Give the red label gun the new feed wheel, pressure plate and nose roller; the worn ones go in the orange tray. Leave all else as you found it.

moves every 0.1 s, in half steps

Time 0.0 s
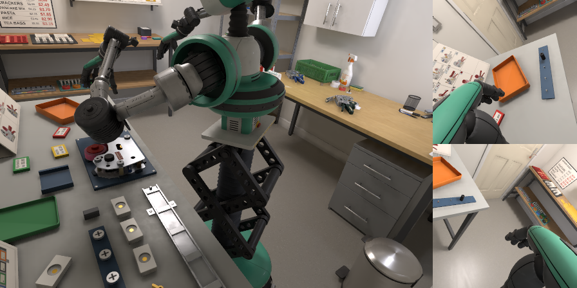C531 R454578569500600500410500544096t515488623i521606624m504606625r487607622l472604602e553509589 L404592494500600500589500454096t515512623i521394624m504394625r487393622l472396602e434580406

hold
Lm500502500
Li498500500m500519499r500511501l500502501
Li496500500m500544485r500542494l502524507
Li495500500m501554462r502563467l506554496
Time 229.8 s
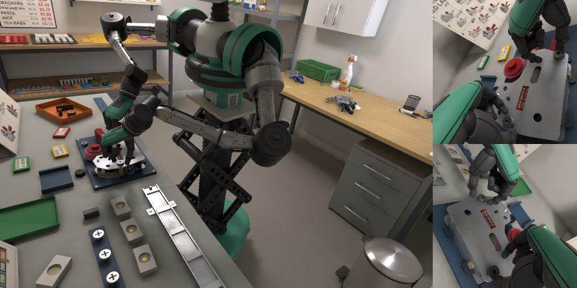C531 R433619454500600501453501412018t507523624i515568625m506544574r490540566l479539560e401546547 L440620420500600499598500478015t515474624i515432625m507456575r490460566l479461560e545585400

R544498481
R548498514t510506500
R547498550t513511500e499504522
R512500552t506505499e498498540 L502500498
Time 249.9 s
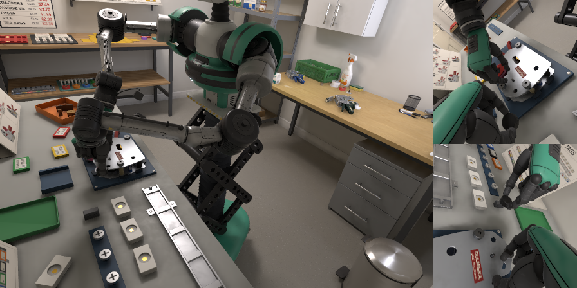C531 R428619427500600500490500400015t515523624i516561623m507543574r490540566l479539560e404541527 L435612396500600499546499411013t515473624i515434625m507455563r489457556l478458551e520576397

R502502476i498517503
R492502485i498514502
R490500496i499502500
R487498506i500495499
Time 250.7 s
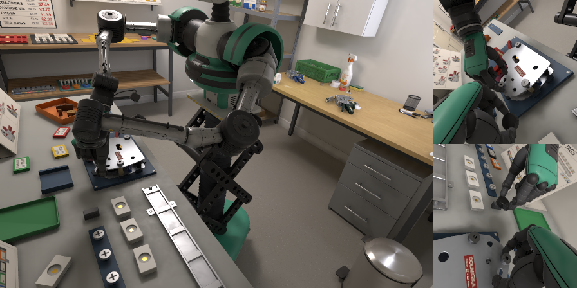C531 R426619424500600500491500400023t515522624i515577626m506543574r490540566l479539560e405542526 L435612396500600499546499411013t515473624i515434625m507455563r489457556l478458551e520576397

Ri500491499
Ri500490499 Lt500486496
Ri500489499
Ri500488499
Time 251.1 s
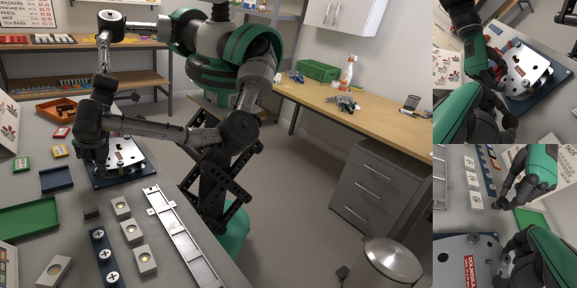C531 R426619424501600500491500400022t515522624i515576626m506543574r490540566l479539560e405542526 L435612396500600499546499411013t514473624i515434625m507455563r489457556l478458551e520576397

R493500509i500487498
R485500518
R482502525i500486497
R479502531i500483497e492490523
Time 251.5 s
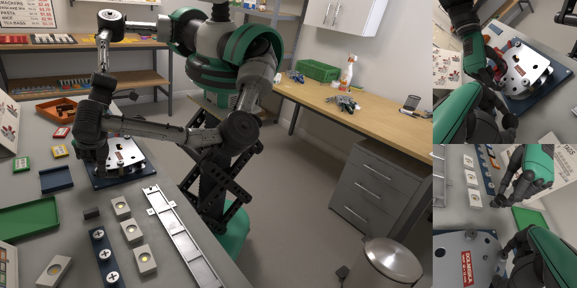C531 R424619425500600499491499400024t515522624i513580626m506543574r490540566l479539560e404542528 L435612395500600500546500411013t514473624i515434625m507455563r489457556l478458551e520576397

R489502531i501479497
R502500525i503479497
R512498512i501491498
R514498500i499507501
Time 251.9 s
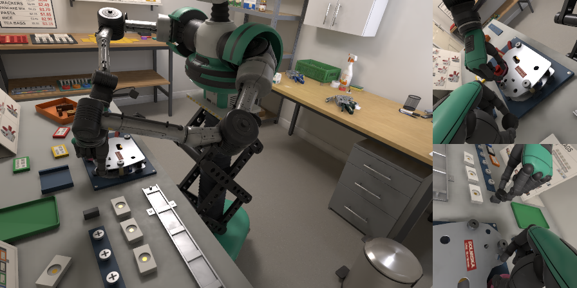C531 R423619430500600499490499400014t515522624i516559623m507543574r490540566l479539560e403540532 L435612396500600499546499411013t514473624i515434625m507455563r489457556l478458551e520577397

R515500492i499511502
R516500486i499510502
R519500483
R522500477i499510502
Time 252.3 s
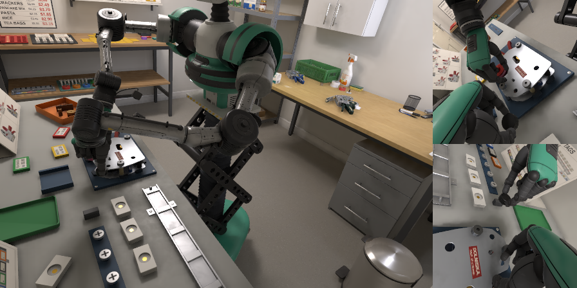C531 R427619428500600500490500401015t515523624i516562624m507543574r490540566l479539560e404541529 L435612396500600499546499411013t514473624i515434625m507455563r489457556l478458551e520577397

R516500474i499513502
R510502473i499516502
R497500477i499517502
R490500488i499512501
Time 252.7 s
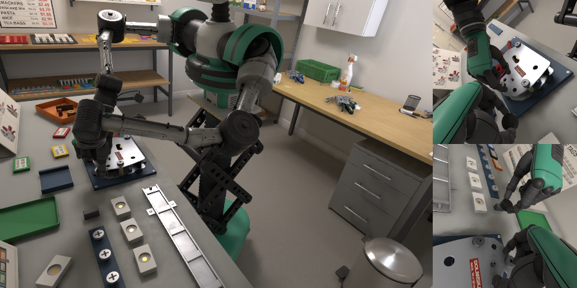C531 R428619423500600500490500400023t515523624i515577626m506543574r490540566l479539560e405542525 L435612396500600499546499411013t514473624i515434625m507455563r489457556l478458551e520577397

R488500500i500498500
R486500510i500494500
R484498514i500493500
R481498519
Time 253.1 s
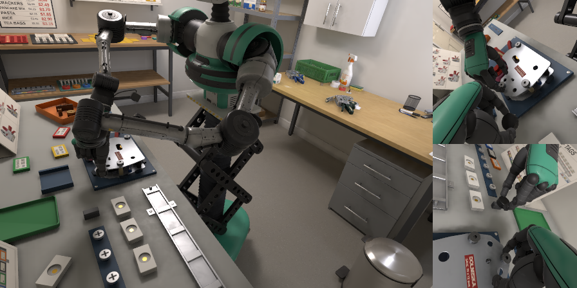C531 R426619424501600499490500400023t515522624i515578626m506543574r490540566l479539560e405542526 L435612396500600499546499411013t514473624i515434625m507455563r489457556l478458551e520577397

R480500523i500492499
R480502527i500488498e495488519
R488502526i500484498e495490517 Lt502486496
R499500522i502481498
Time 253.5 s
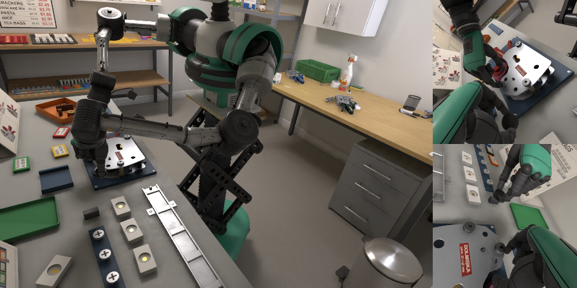C531 R422619428500600500490500401021t515522624i514574625m506543574r490540566l479539560e404540530 L435612396500600499546499411013t514473624i515434625m507455563r489457556l478458551e520576397

R512500514i503484498
R514496502i501495499
R517500493i499504501
R518502487i499507501
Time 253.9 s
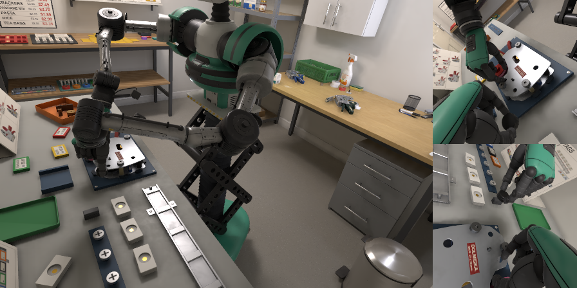C531 R425619429500600500490500401016t515522624i515564624m506543574r490540566l479539560e403541531 L435612396500600499546499411013t514473624i515434625m507455563r489457556l478458551e520576397

R519500483
R520500477i499510502
R516500474i499513503
R508502475i499515503
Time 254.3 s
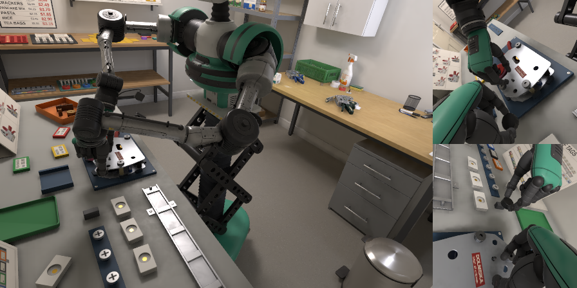C531 R429619425500600500490500400017t515523624i516566625m506543574r490540566l479539560e405541527 L435612396500600499546499411013t514473624i515434625m507455563r489457556l478458551e520576397

R497502479i498516502
R494502489i499509500
R488498500i500499500
R484498510i500494500
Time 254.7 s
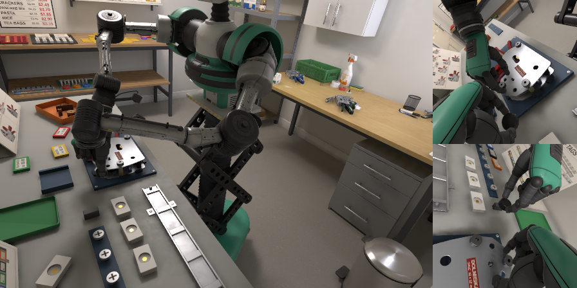C531 R427619423500600500490500400023t515522624i515577626m506543574r490540566l479539560e405542525 L435612396500600499546499411013t514473624i515434625m507455563r489457556l478458551e520576397

R486498510
R491500507i500494499
Ri500492499
Ri500491499
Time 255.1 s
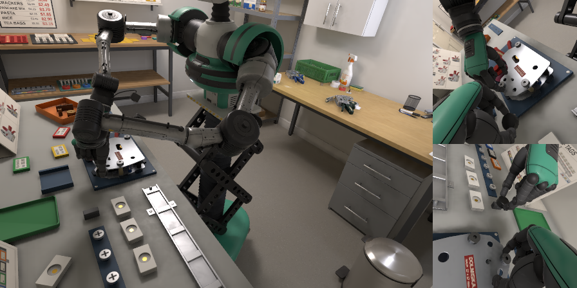C531 R426619424501600500491500400023t515522624i515577626m506543574r490540566l479539560e405542526 L435612395500600499546499411013t514473624i515434625m507455563r489457556l478458551e520576397

Ri500491499
Ri500490498
Ri500489498
Ri500493499
R482500509t500499500i500496499
